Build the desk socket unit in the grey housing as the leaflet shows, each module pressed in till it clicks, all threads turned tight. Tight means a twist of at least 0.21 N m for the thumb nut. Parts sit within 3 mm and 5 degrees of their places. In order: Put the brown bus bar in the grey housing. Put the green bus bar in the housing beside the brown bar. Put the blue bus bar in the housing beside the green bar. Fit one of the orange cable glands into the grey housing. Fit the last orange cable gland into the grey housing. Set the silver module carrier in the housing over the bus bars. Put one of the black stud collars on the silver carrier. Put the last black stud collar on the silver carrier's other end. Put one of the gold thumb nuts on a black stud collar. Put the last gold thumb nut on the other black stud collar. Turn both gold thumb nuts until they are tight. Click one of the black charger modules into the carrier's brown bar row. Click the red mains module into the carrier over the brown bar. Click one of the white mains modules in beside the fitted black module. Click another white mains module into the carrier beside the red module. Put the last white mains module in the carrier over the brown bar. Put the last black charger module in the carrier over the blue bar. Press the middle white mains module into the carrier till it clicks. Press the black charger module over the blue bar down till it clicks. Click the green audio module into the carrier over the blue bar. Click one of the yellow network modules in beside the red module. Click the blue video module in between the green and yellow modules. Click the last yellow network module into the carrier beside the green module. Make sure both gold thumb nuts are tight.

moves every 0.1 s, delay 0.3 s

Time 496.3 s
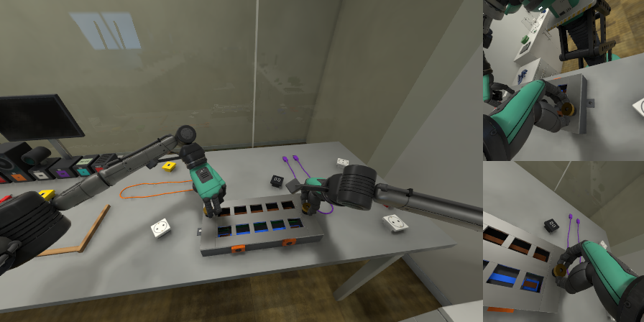C537 R548602326499600499510501599021t513528624i524564626m506564625r489543556l478542551e618547255 L474601326501600500438501579020t510471624i524434627m506438625r490459563l478461557e406561287 E505529

R499499499t503507499i499496499m499497499 Lt501499500i500501500
Rt500499500i500501500m499501500 L497500499t500501500i500499500m500499500
R499499500i500501500m500501500 Lt500501500i500499500m500498500
Rt501498500i500502500m500501500 Lt501502500i500498500m500498500
Rt501498500i500502500m500502500 Lt501503500i500498500m500498500
Rt501495500i500506500m500506500r500499501l500499501 L499499500t502506500i499494499m500494500
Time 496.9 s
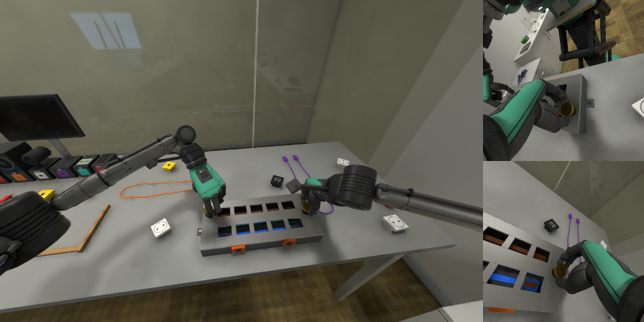C537 R548602326499600499511501599024t512527625i525566626m506566625r489543556l478542551e618547254 L474601326501600500438501579023t509472624i525432627m506437625r490459563l478461557e406561287 E505529

R500498500t502495500i499506500m500506500r500499502l500500503e500496501 L499498500t503506500m500491500r500500501l500500501
R502495500t502497500i499504500m500504500r500498506l500499504 L501495501500499500500t504503500i499497499m501492500r500500502l500500502
R509488501500498500500r500499504l501498506 L505485504500495500500i500500499m500498500
R521482504500496500500t501499500i500501500m500501500r501497504 L513477508500488500500t502501500i500500499m500499500l501500501
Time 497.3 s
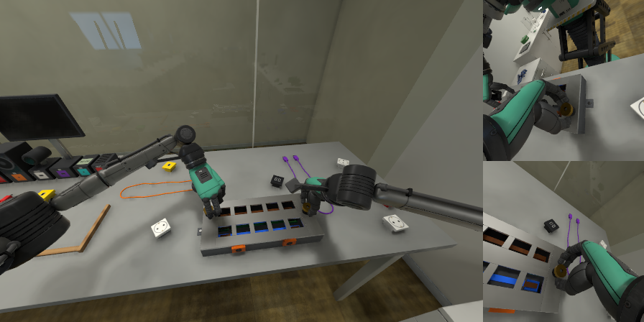C537 R548602326499600499511501599032t513523625i525570626m506570625r490542556l478542551e618547255 L473601326501600500438500578032t511477624i524428626m506432625r490459563l478461557e406561287 E505529

R541485508500492500500t500494500i500506500m500506500r501498503l501500502 L526478517500476501500t501507500i500494500m500495500e506492507
R558493511500488500500t500491500i500509500m500509500r500499503l500500502 L537485525500464501500t501510500i500491500m500491500r500501501e510494508
R568499513500486500500r500500502 L544494529500458500500e511499507
R570501514501485500500 L546500530500456499500e512502506
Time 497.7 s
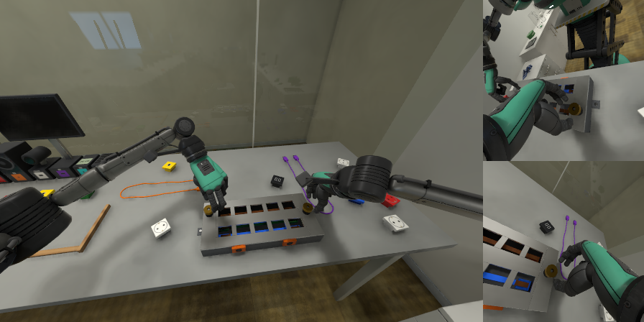C537 R554597327499600499507501600037t515521625i524573626m506573626r490540562l478540557e620544252 L477595329501600500429500571038t514479624i524427625m506426625r490459565l478461559e407560288 E505529

R570503513501485500500r500501501l501499501 L545505531500456499500
R569502513500485500500r500501502 L545504532501455499500
R569502513500486499500r500501501 L546505531501455499500
R569502514500486499500 L546505530501456499500
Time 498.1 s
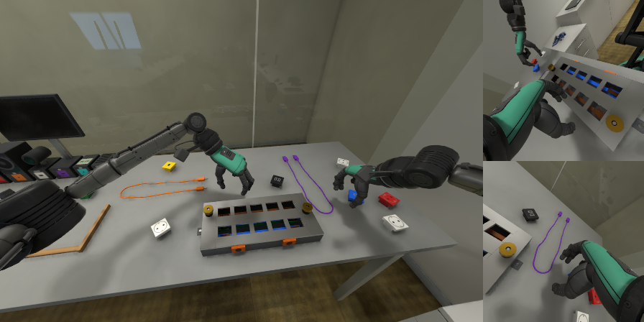C537 R581596333499600499487501599054t515513625i524581626m506581626r490539565l478540559e626540236 L494593340500600499402500520055t515488624i524418625m506418625r490460566l479461559e412558292 E505529

R568504513500485500500 L546505530501456500500
R563506512500486500500 L546505531502456500500
R548512509501489499500 L546507531502456500500
R531514506501493499500e495504516 L543509529501458500500e557493508
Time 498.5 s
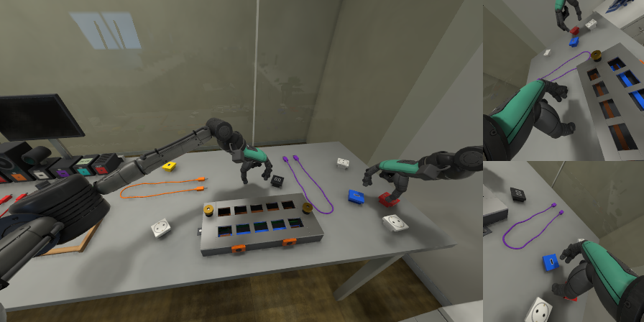C537 R609597338500600499468501595054t515512625i524581626m506581626r490540566l479539560e627540233 L512595353500600499409500459055t515488624i524418625m506418625r490460566l479461559e421559296 E505529

R515511502 L533513522501467500500
R505503501 L522515514502478500500
L510512507502489500500
L503505502
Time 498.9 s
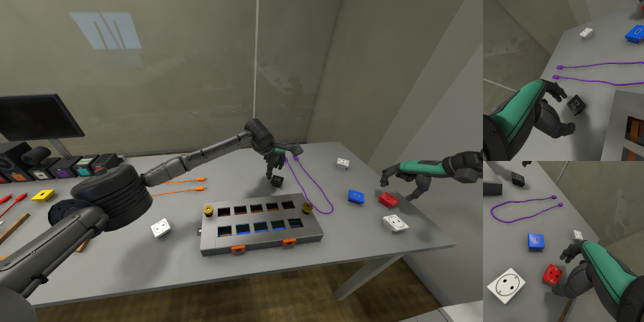C537 R627602342499600500456500590054t515512625i524581626m506581626r490540566l479539560e625543239 L530599365500600498447499415055t515488624i524418625m506418625r490460566l479461559e441557300 E505529

hold
hold
R499510500 L499511499500500500500
R498520500499501501500 L499521498
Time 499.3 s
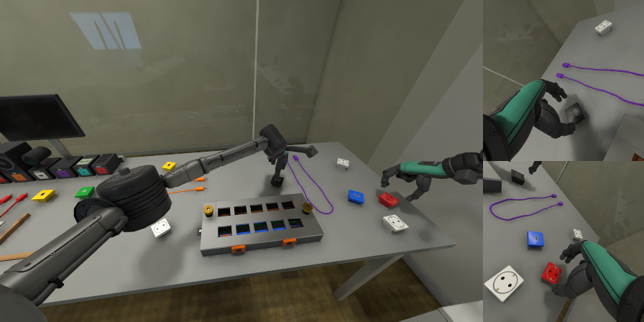C537 R627603342500600500455500590054t515512625i524581626m506581626r490540566l479539560e625543240 L534602368500600500460500408055t515488624i524418625m506418625r490460566l479461559e452557300 E505529

R498523500 L499523499
R499517500 L500518500
R500512500 L500512500
R500508500t500503500i500497500m500497500 L500508499t500496500i500503500m500503500
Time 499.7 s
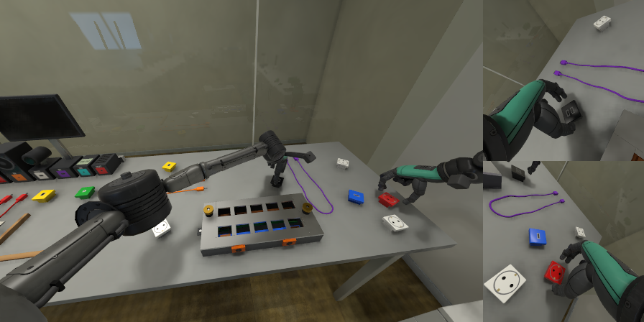C537 R627608342499600499456501590054t515512625i524581626m506581626r490540566l479539560e624544241 L534608368500600500460500408055t515488624i524418625m506418625r490460566l479461559e451559300 E505529

R500504499t500508500i500492500m500491500 L500504499t500490500i500508500m500508500
R500502499t500503500i500499500m500499500 Lt500498500i500501500m500501500
Rt501510499i500496499m500496499r500500499l500500499 L500501500t500493499i500503499m500503499r500500499l500500499
Rt500499500i500494500m500496500r500500501l500501500 Lt501486497i499507499m500506498r500500497l500500497
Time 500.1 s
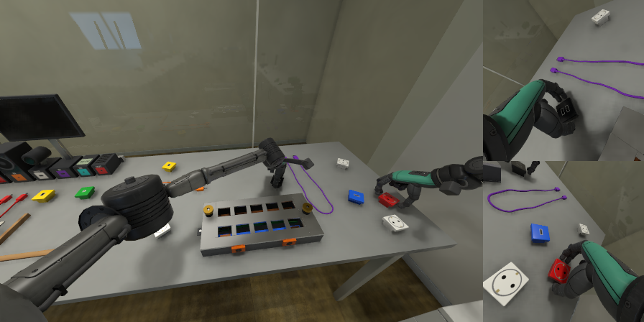C537 R627613342499600499456500590052t515513625i524580626m506580626r490540566l479539560e624546242 L534613368500600500460500408052t515487624i524420625m506419625r490460566l479461559e452561299 E505529

Rt500505499i500494499m500496499r499500500l500500499 Lt502478495i499512498m500511497
Rt501513498i499492499m500493499r500501498l500500498 L499499500m500510498r500500497
Rt502524495i499491498m500492497r500500497 Lt501480496i499511499m500510498r500500497l501499498
R500498500t502522495r500500497l501500497 L499498500l501499498
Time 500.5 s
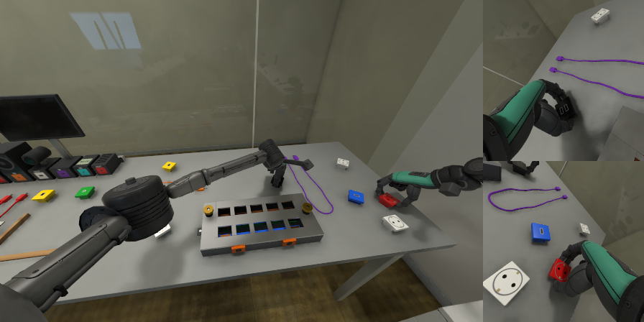C537 R627613342499600499456501590043t515517625i524575626m506575626r490540566l479539559e624546242 L534613368500600500460500408041t515480624i523424625m506424624r490460564l479461557e452562298 E505529

R500491500t502523495i499488498m500490497r500500497 L500491500r500500497l501499498
R500483500m500489497r500500497l501501498 L500482500r500500497l500500498
R500479500r500500497l500501498 L500478499
R499480500 L500481499r500499497l500500498
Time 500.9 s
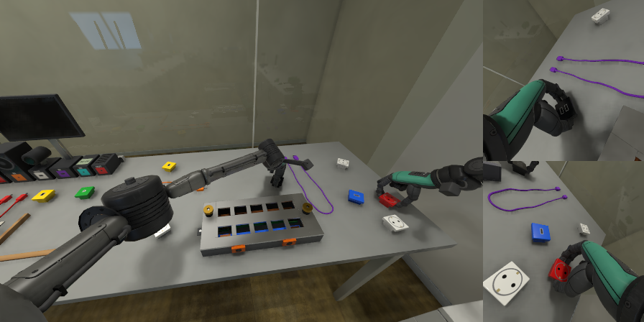C537 R627613342499600499456501590040t515520624i524574626m506574625r490540563l479539556e624546242 L534613368500600500460500408040t515479624i523424625m506424625r490460561l479460555e452561298 E505529

R499487500r500501497l500500498 L500488500
R500495500
Rr500501498l500501498 Lt502480495r500499499l500499499
L500499500
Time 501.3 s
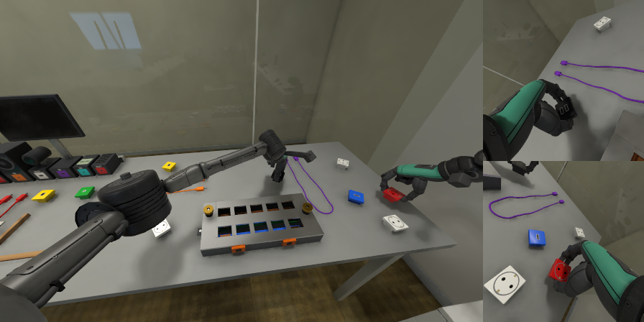C537 R627605342499600499456500590040t515519624i524574626m506574625r490540560l479540554e624544241 L534605368500600500460500408040t515479624i523425626m506424625r490460558l479460553e451559300 E505529

Rr499501498 L500497498500501500500
L498489493500505500500r499498499l500499499e491494503
L495481485500512500500
L490480472500523500500
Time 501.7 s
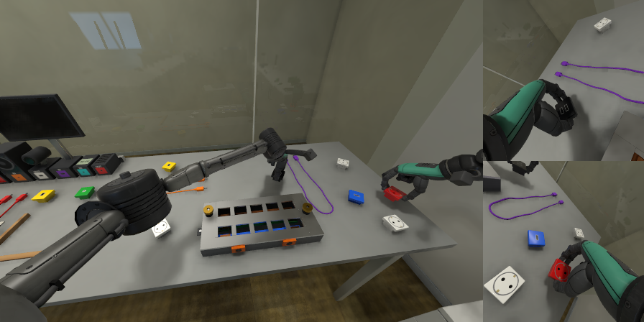C537 R627605342499600499456501590040t515519624i524574626m506574625r490541557l478541552e624544241 L534604368500600500460500408040t515479624i523424626m506424625r490459557l478459551e451559300 E505529

L487484460499533500500
L484490453499539499500
L484493452499541499500
L484496452499540499500
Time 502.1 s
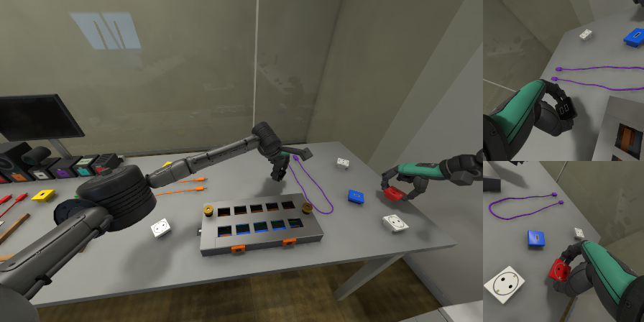C537 R627605342499600499456500590040t515519624i524574626m506574625r490542556l478541552e624544241 L531598359500600500440500420040t515479624i523424626m506424625r490457556l478458551e443557300 E505529

L486498455498538500500
L489506465498529500500
L493510477499520500500e492504496
Rt503522495r500501499l500501499 L497509489499510500500
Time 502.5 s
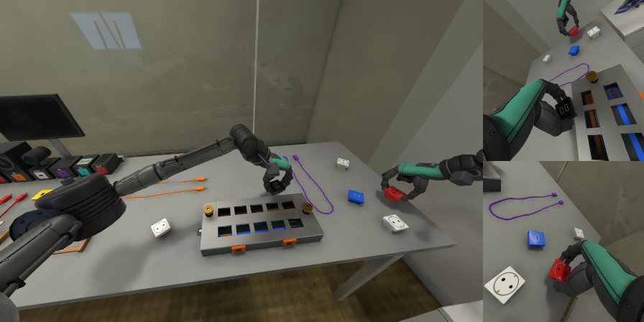C537 R627604342499600499456501590040t515519624i524574626m506574625r490542556l478541552e624544241 L525595340501600500407501464040t515479624i523424626m506424625r490457556l478458551e428559298 E505529

L499503497
hold
hold
L500504499499500499500
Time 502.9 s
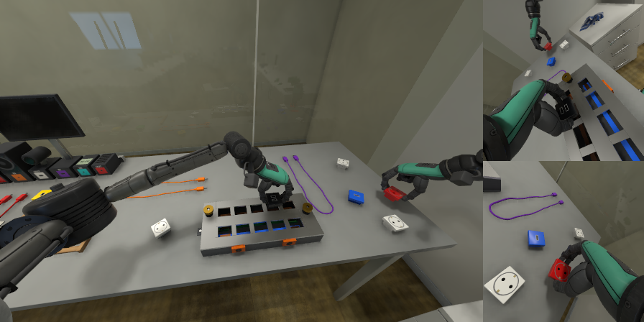C537 R627604342499600499456501590040t515519624i524574626m506574625r490542556l478542551e624544241 L523598332501600498401501488040t515479624i523424626m506424625r490457556l478458551e424561296 E505529

L500508499
L499510500499500499500
L500509500
L500509500
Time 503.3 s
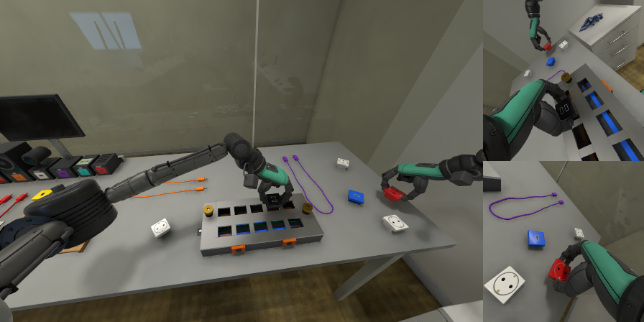C537 R627605342499600499456501590040t516519624i524574626m506574625r490543556l478542551e624544241 L523600332501600497401501488040t515479624i523424626m506424625r490457556l478458551e424562296 E505529

L500508499
L500505499
hold
L500500500
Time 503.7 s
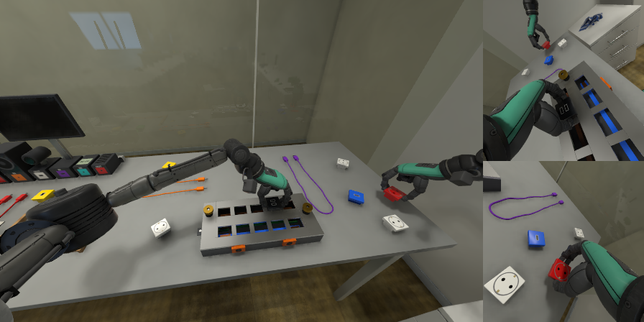C537 R627605342499600499456501590040t516519624i524574626m506574625r490543556l478542551e624544241 L523604332502600497401502488040t515479624i523424626m506424625r490457556l478458551e424564295 E505529

hold
Lt502485497i500508498m499507498
L500500500t500495500i500503500m500503500
Lt500501500i500499500m500499500
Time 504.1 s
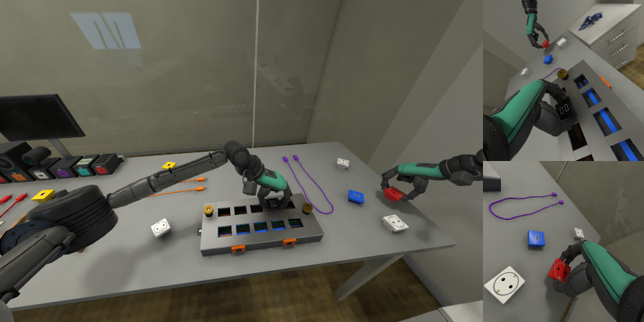C537 R627605342499600499456501590040t516519624i524574626m506574625r490543556l478542551e624544241 L523605332502600497401501488040t515479624i523424626m506424625r490457556l478458551e424564294 E505529

Lt500501500i500499500
Rt501523495m499490498 L499501499t500502500i500498500m500498500
Lt500502500i500498500m500498500
Lt500503500i500497500m500497500
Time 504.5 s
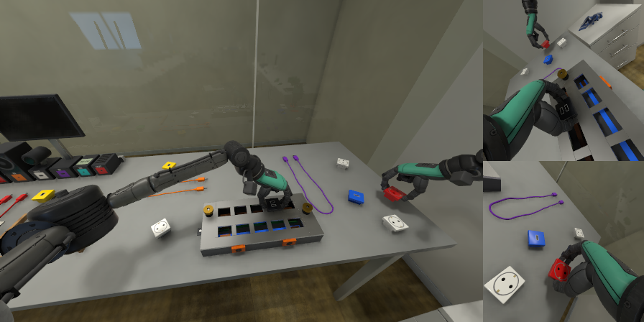C537 R627605342499600499456501590040t516519624i524574626m506574625r490543556l478542551e624544241 L523605332502600497401501488043t515481624i524423626m506423625r490457556l478458551e424564295 E505529

L500500500m500498500
L500497500t500504500i499500500m500501500r500500501l500500501
L500489500t500502500i500501500m500501500
L498482500i500501500r500502503l501502502
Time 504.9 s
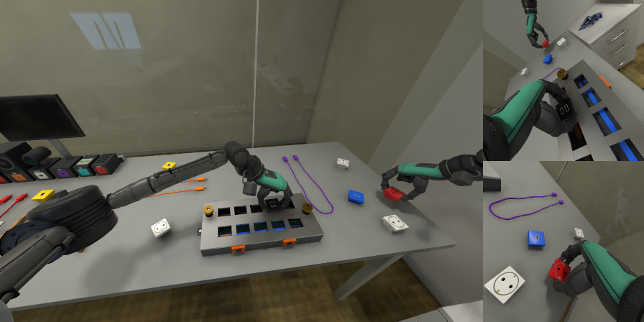C537 R627605342499600499456501590040t515519624i524574626m506574626r490543556l478542551e624544241 L523605332502600497401501488047t515483624i524420626m506421625r490457556l478458551e424564294 E505529

L485485499500500501500r500502504l500501502
L474494498499500502500r501503504l501502505
L477504498r500501506l500501503
L490510499
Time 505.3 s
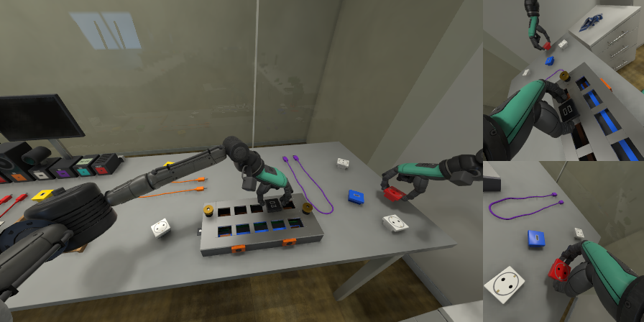C537 R627605342499600499456501590040t515519624i524574626m506574626r490543556l478542551e624544241 L522600332502600497401501488049t515485624i524421626m506421625r490458558l478459552e423563295 E505529

L499512499l500500502
L501512500r500500502
L500514499m500499501
L499516500m500497501r500500501l501500502
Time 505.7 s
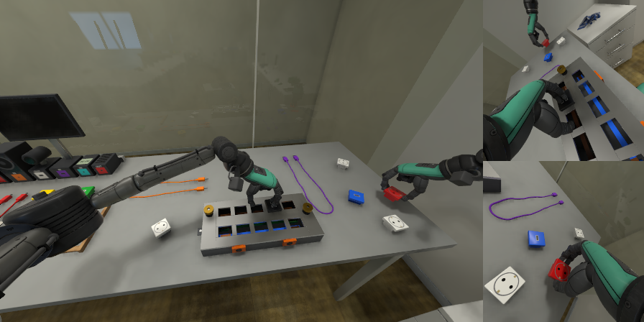C537 R627604342499600499456501590040t515519624i524574626m506574626r490543556l478542551e625544241 L515602331501600496401500487049t515485624i524421625m506422624r490460564l478460556e418563293 E505529

L499516500m500496502
L499516500i501497501
Li500496501m500495503l500501501
Lm500494503
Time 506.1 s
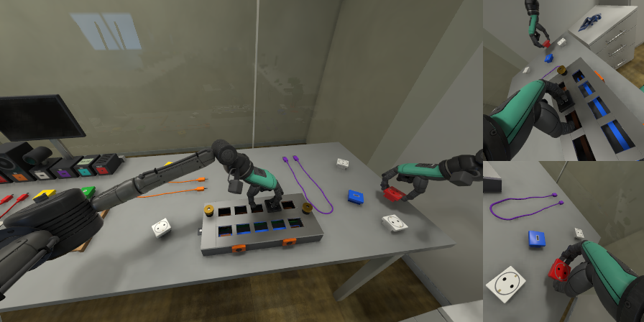C537 R627604342499600499456500590040t515519624i524574626m506574626r490543556l478542551e625544242 L516603332503600497401503487046t515485624i523424625m506424624r490460566l478460558e418564293 E505529

Li501495501m500493503
Li501494501m500492503
R500498502 L498513500m501491503
R496487501 L498502500500500505500i501493502m500491504e501493503
R488476500500501500500 L495489502m500491504e499488504
R469472498500502500500 L480481512501496503500m500492503e489486501
R450477495500503500500 L462478524501491502500t500503500i499499499m500496500
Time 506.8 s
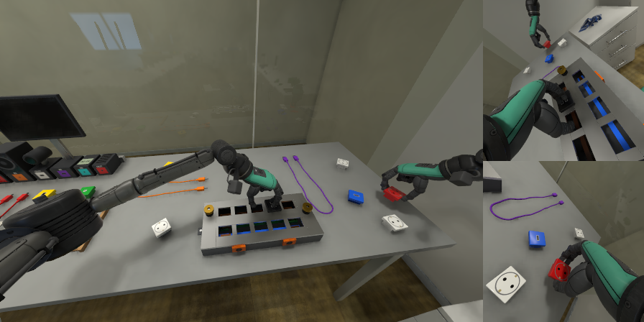C537 R627604342499600499456500590040t515519624i524574626m506574626r490543556l478542551e625544242 L516603332504600497401503487047t515485624i524423625m506424624r490460566l478461560e417565293 E505529

R436485493500504500500 L447485531501488501500i499501499m500502498
R431491493500505500500e501494497 L443491533500487500500m500503498
R431497493499505501500e500494501 L442497534500487500500
R432499494500504501500e498499508 L443497535500487501500m500501499
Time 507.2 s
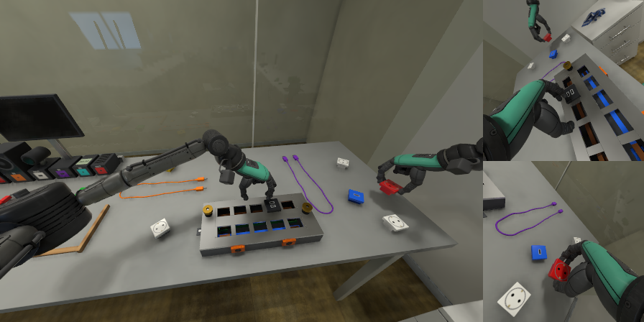C538 R615595341499600499459501591040t515519624i524574626m506574626r490543556l478542551e625540237 L507596336500600498402499482055t515486624i524417626m506415628r490460566l478461560e412559292 E505529

R432500493500504501500e496502515 L444497535500488501500
R431499493500505501500 L444497535500488501500
R431498493500505501500 L443498535500487501500
R431498493500505501500 L443497534500487501500
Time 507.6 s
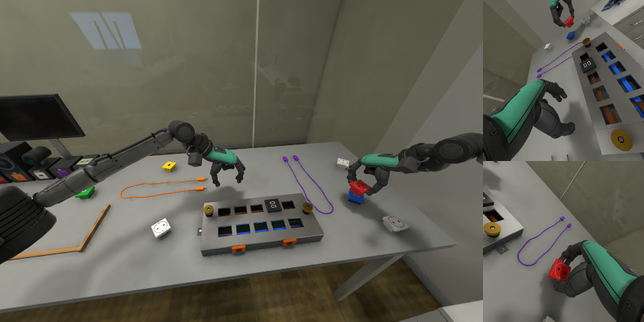C537 R587592338499600499464501593040t515519624i524574626m506574626r490543556l478542551e626539237 L484594350500600499407500464055t515488624i524418626m506418625r490460566l478461560e402557286 E505529

R432499493499505500500 L444497533500487500500e494492497
R432499493499504500500 L447498532500488500500e498492500
R432499494500504500500 L457498526501490501500
R431499493500505501500e467503546 L470499518501493501500
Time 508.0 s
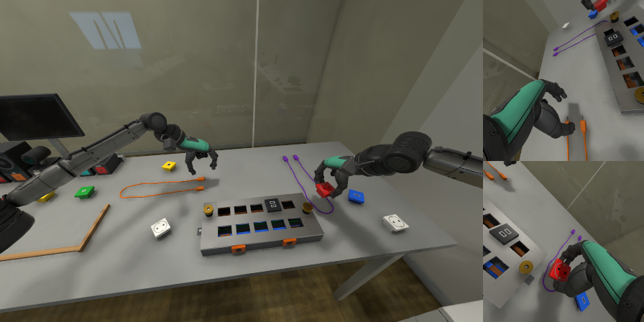C538 R559592335499600499471500596040t515519624i524574626m506574626r490543556l478542551e623540247 L461592364500600498415499448055t515488624i524418626m506418625r490460566l478461560e397554283 E505529

R432499493500505501500e461502546 L485499509
R432498493501505500500e455502545 L495499503
R432499493500504500500e449503542 L500499500
R432500492500504500500e444503538
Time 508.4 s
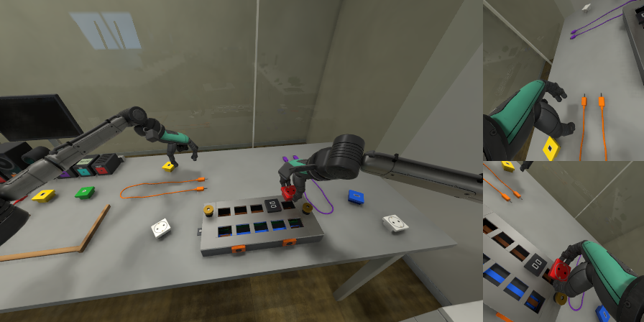C537 R531592332499600498477501597040t515519624i524574626m506574626r490543556l478542551e612542265 L443592375500600498423499436055t515488624i524418626m506418625r490460566l478461560e397552283 E505529

R434505493500504500500e442504532
R439511493501504500500e443507525
R457519495e459510514
R476522497501502501500
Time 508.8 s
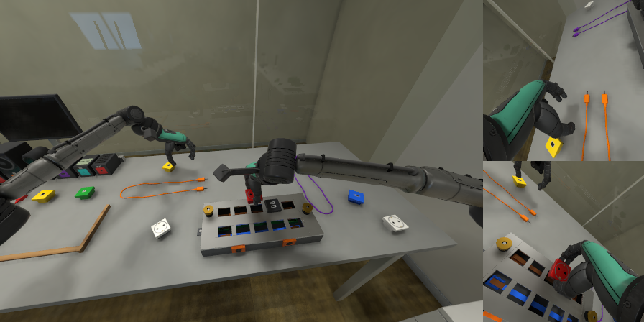C537 R503591329499600498483501599040t515519624i524574626m506574626r490543556l478542551e592543282 L441592376500600499423499436055t515488624i524418626m506418625r490460566l478461560e397552284 E505529

R492515498500501501500
R499506499
R501500500
hold
